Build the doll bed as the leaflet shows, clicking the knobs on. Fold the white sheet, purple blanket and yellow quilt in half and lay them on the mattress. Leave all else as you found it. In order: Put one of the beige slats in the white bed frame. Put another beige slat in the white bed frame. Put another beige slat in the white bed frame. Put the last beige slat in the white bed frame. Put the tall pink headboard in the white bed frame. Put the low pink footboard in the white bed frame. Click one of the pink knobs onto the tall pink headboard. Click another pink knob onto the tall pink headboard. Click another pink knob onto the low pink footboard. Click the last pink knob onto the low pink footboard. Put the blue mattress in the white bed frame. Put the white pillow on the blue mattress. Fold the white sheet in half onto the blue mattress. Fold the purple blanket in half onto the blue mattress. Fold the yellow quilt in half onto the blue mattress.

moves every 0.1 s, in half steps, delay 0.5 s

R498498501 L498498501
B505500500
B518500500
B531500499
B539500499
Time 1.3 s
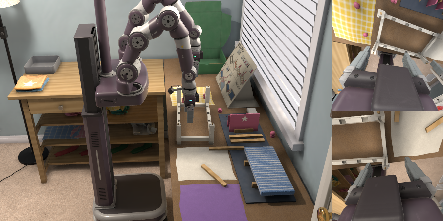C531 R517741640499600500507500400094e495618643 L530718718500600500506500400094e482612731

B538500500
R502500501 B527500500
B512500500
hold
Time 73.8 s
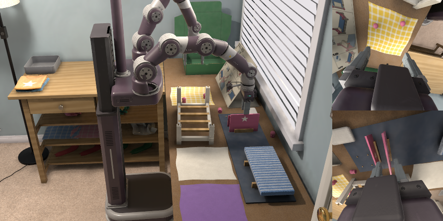C531 R593751664500600500503500400036e535654658 L534728773500600500400500493094e498612759

R498504499
R499500498500500500503
hold
R498498499
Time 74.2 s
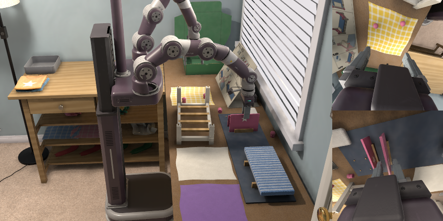C531 R594758664500600500502500400031e537660658 L534728773500600500400500493094e498612759

hold
R498498499500500500503
R498498499500500500496
hold
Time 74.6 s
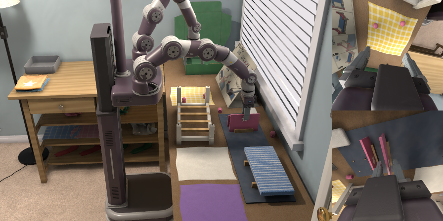C531 R594759664500600499502499400031e538661658 L534728773500600500400500493094e498612759

hold
R498498499500500500485
hold
hold
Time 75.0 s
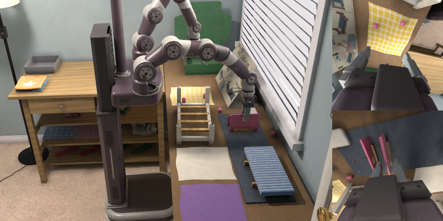C531 R594759664500600499502499400033e538661658 L534728773500600500400500493094e498612759

R498498499500500500485
hold
hold
hold
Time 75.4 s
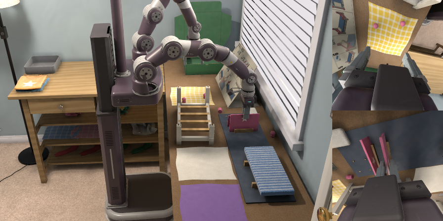C531 R594759664500600499502499400015e538661658 L534728773500600500400500493094e498612759

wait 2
R499496498
R499490498
R498486499
R496486499
R496488499
R498486499
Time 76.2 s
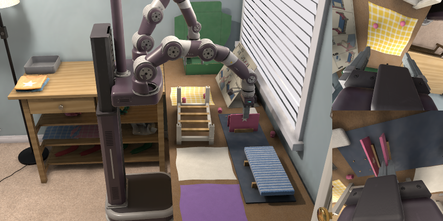C531 R594759664499600499502499400005e538661658 L534728773500600500400500493094e498612759

R500486500
R498486499
R498486499
R498486499
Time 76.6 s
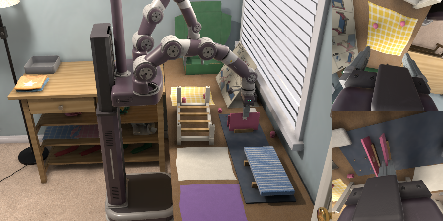C531 R593756664500600499502499400005e537660658 L534728773500600500400500493094e498612759

R498486499
R498486499
R499486498
R499488498
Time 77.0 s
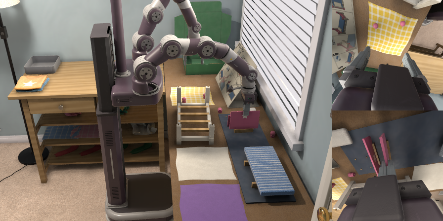C531 R594754664500600499502499400005e537658658 L534728773500600500400500493094e498612759

R498488499
R498490499
hold
R498496499
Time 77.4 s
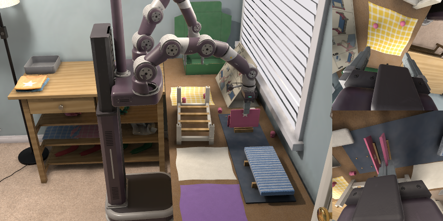C531 R594751664500600499502499400005e536656658 L534728773500600500400500493094e498612759

hold
hold
R496482499
R492464500e496468499 Le500502500
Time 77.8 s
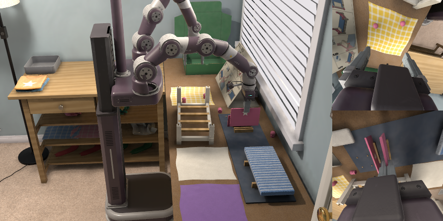C531 R594749664499600499502499400005e536655658 L534728773500600500400500493094e498612759

R487444503
R479430507
R465430513
R452436522
R440444529
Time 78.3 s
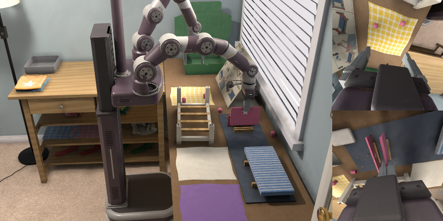C531 R593747664500600499502499400005e535654658 L534728773500600500400500493094e498612759

R432450536
R429456539
R430460543
R434468553501502502500
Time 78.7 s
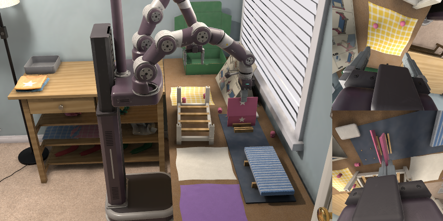C531 R588733666500600499502499400005e530642658 L534728773500600500400500493094e498612758

R436480561
R439486566502502501500
R440490569502504501500
R437492570
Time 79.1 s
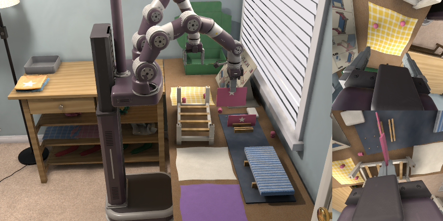C531 R574723675501600499502499400005e519629661 L534728773500600500400500493094e498612758

R437490570501502502500
R440490569502504501500
R442490569502504501500
R439492571
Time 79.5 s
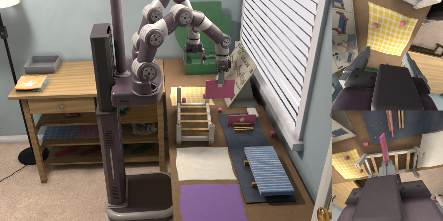C531 R561719688501600499500499400005e509623666 L534728773500600500400500493094e498612758

R441492571502502501500
R443494574
R445498572501502502500
R454504564
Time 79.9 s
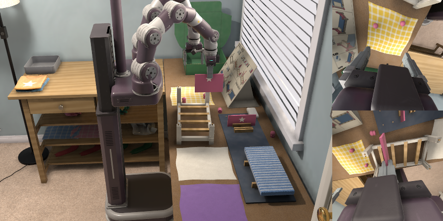C531 R548717704501600499497499400005e502620672 L534728773500600500400500493094e498612758

R465508553
R479512532
R491514512
R496508501
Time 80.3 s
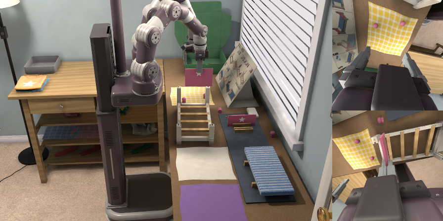C531 R536716719501600499496499400005e496620678 L534728773500600500400500493094e498612758

hold
hold
hold
hold
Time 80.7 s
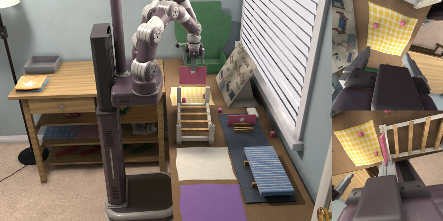C531 R530719729500600499495499400005e494622685 L534728773500600500400500493094e498612758

hold
R499500496
hold
R497498495
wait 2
R500502500
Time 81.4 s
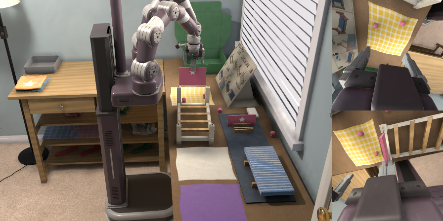C531 R530720729500600500495500400005e495623685 L534728773500600500400500493094e498612759

R502506501
R502506499
R502506499
R502506499
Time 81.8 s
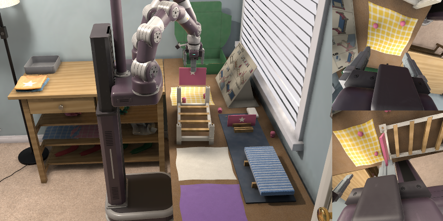C531 R530720729500600500495500400005e495622685 L534728773500600500400500493094e498612758

R502506499
hold
hold
hold
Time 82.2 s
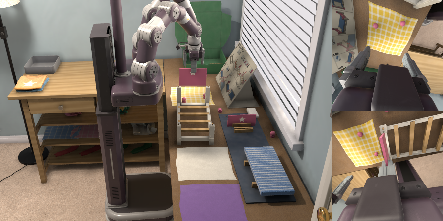C531 R531721729500600500496500400005e495623686 L534728773500600500400500493094e498612758

hold
R499500498
R499502498
R499502498
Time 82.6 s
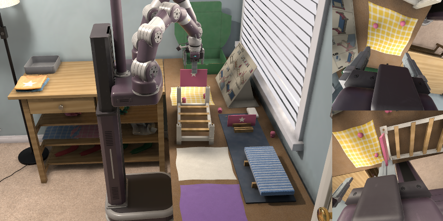C531 R531722729500600500496500400005e496624687 L534728773500600500400500493094e498612758

R499502498
R499502498
R499502498
R499502498
R499502498
R499504498
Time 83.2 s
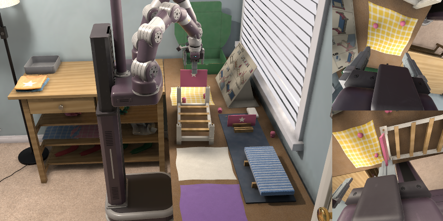C531 R531723729500600500495500400005e496625687 L534728773500600500400500493094e498612758

R499504498
R498502499
R498502499
R499502498502500499500
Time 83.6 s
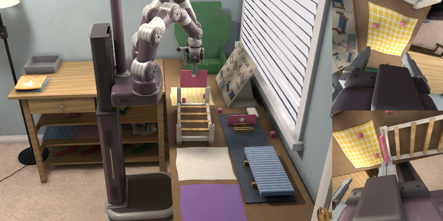C531 R531724729500600500495500400005e497625687 L534728773500600500400500493094e498612758

R499502498
R498502499
R498502499
R498502499
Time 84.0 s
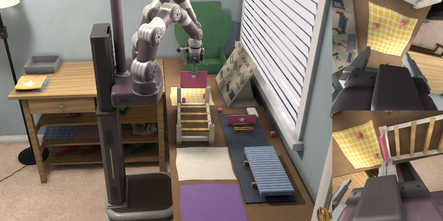C531 R531725729499600500495499400005e497626687 L534728773500600500400500493094e498612759

R499502498
hold
hold
hold
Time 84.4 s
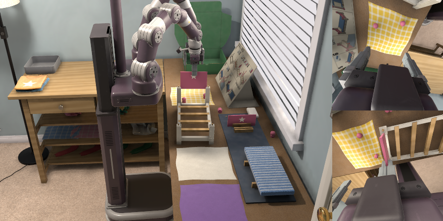C531 R531726729500600500495500400005e497626688 L534728773500600500400500493094e498612758

R498500499
R498502499
R496504499
R497506497
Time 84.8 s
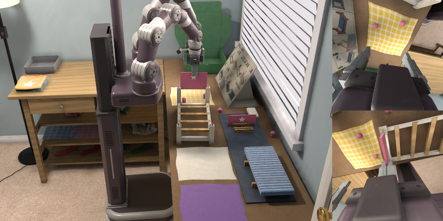C531 R531727729500600500495500400005e497626688 L534728773500600500400500493094e498612758

R497508497
R499510498
R499510498
R498510499
R496508499
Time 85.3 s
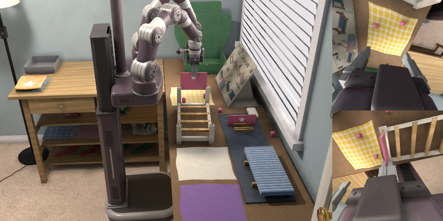C531 R531728729500600500495500400005e497627688 L534728773500600500400500493094e498612758

R497508497
R499508498
R499508498
R498510499
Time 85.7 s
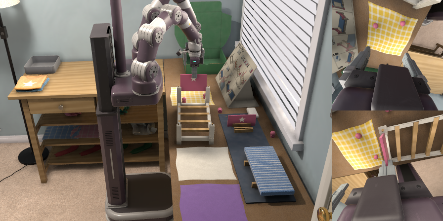C531 R531730729500600500495500400005e498628689 L534728773500600500400500493094e498612758

R496510499
R497508497
R497508497
R497510497
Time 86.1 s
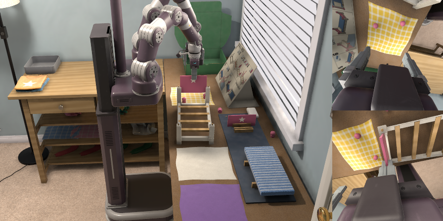C531 R531732729500600500495500400005e498629689 L534728773500600500400500493094e498612758

R499510498
R498508499
R498508499
R497508497
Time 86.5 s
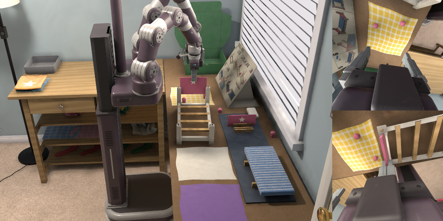C531 R531735729500600500495500400005e499630690 L534728773500600500400500493094e498612758

R497508497500500500500
hold
R498502499
hold
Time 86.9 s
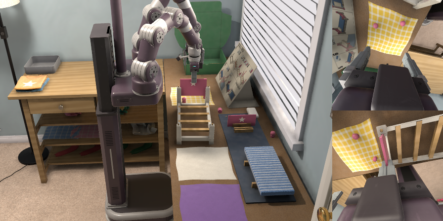C531 R531737729500600500495500400005e500631691 L534728773500600500400500493094e498612758

hold
hold
hold
R497500497
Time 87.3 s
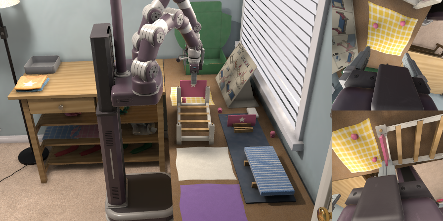C531 R531739729500600500495500400005e500632692 L534728773500600500400500493094e498612758

R497504497
R497508497
R499510498
R499510498
R497510497
R497510497
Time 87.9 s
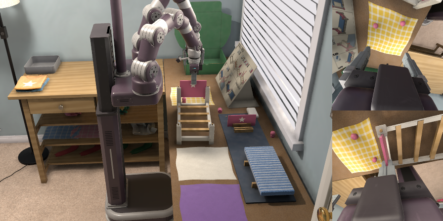C531 R531740729500600500495500400005e500633692 L534728773500600500400500493094e498612758

R497510497499500502500
R497510497
R497508497
R497510497
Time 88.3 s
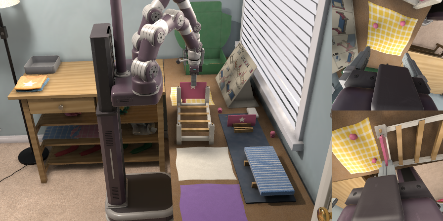C531 R531742729500600500495500400005e501634693 L534728773500600500400500493094e498612758

R497510497
R497510497
R499508498
R497510497
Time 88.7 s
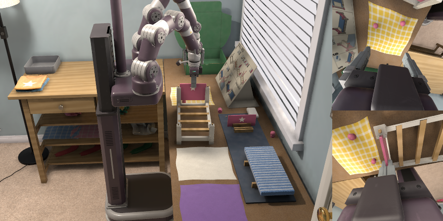C531 R531745729500600500496500400005e501636693 L534728773500600500400500493094e498612758

R497510497500500500500
R497510497
R499508498
R499508498
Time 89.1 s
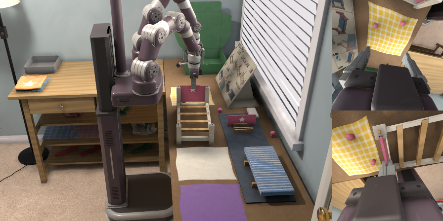C531 R531748729499600500496500400005e502637694 L534728773500600500400500493094e498612758

R497508497
R499498498
hold
R499498498
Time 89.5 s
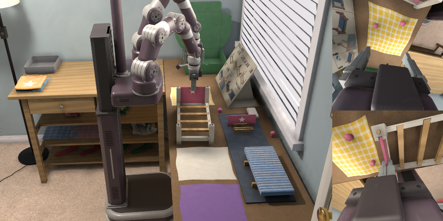C531 R531750729500600500496500400005e503639695 L534728773500600500400500493094e498612758

hold
hold
hold
R497498497500500500525
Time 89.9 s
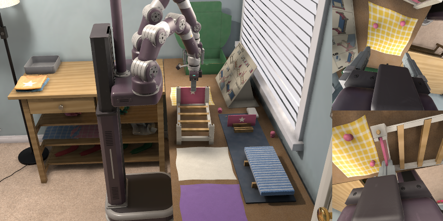C531 R531751729499600500496500400005e503640695 L534728773500600500400500493094e498612758

hold
hold
hold
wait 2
R499484498
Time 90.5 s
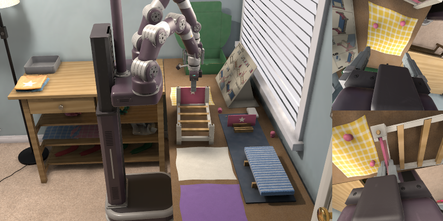C531 R530751729499600500496500400026e503640695 L534728773500600500400500493094e498612758

R501468498
R506454491
R515448481
R528458466
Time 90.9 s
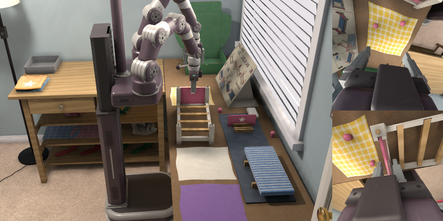C531 R530751729499600500496500400030e503640695 L534728773500600500400500493094e498612758

R542472453500498500500
R553482442
R557490437498498499500
R558496437498496499500
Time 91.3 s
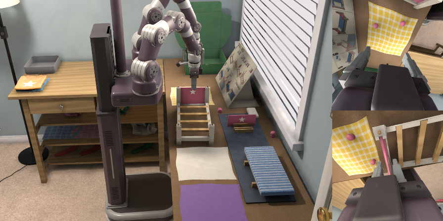C531 R531745728500600500496500400030e502636693 L534728773500600500400500493094e498612758

R558500439
R562506440499498498500
R565510443499498498500
R567512446
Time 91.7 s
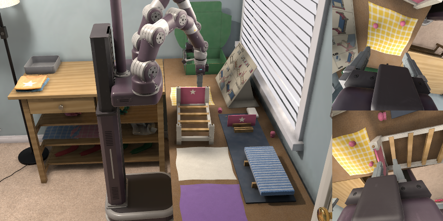C531 R540738719499600501497501400030e505631686 L534728773500600500400500493094e498612758

R566514447499498498500
R566516447
R566516447501498498500
R566516447
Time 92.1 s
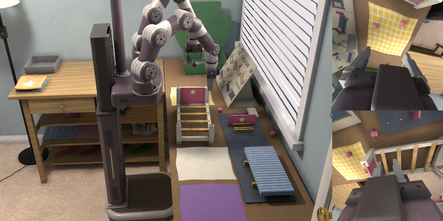C531 R553738706499600500499500400030e512632679 L534728773500600500400500493094e498612759

R566516447499498498503
R563524451
R559532458499498498509
R550538468
